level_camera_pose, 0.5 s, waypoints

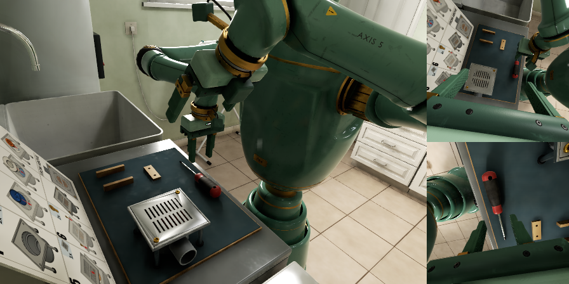R -5 400 644, -1 100 -1, -81 -1 -59, 46. L -5 180 444, -35 82 45, 80 2 59, 110. Base. Camera 499, 4 48 87, 100 -8 0
R499600411499600499419499441046 L499545361465582545580502559110 B500500500

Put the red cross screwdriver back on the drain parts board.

R486581429499600500419499442110
